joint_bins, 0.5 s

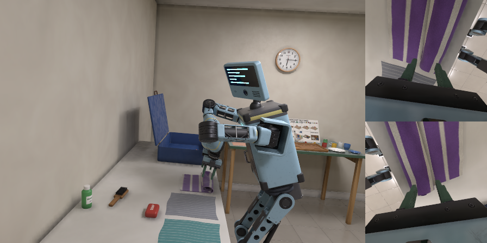R joints 126 19 -129 131 -114 59 27, 345 -93 88, 21 1 -98, 98 2 21, 47. L joints 115 23 -118 131 65 -72 25, 339 83 86, 21 1 -98, -98 -2 -21, 46. Torso joints 462. Base. Camera 386 1621 662, 8 -98 -16, -99 -9 6

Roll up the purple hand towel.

106 101 116 160 52 186 210 115 111 103 108 157 57 81 196 116 128 128 128 128
